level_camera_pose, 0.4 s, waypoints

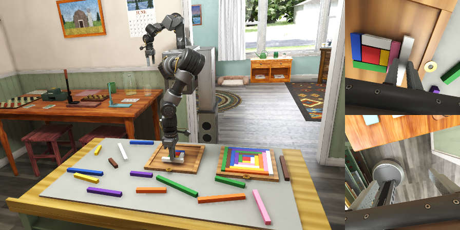R -209 313 2125, 0 100 0, 27 0 96, 110. L -51 651 1117, 0 100 0, -27 0 -96, 18. Base. Camera 711, -3 35 94, 100 8 0
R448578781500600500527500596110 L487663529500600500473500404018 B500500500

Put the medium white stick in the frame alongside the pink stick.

L487665530500600500473500404033
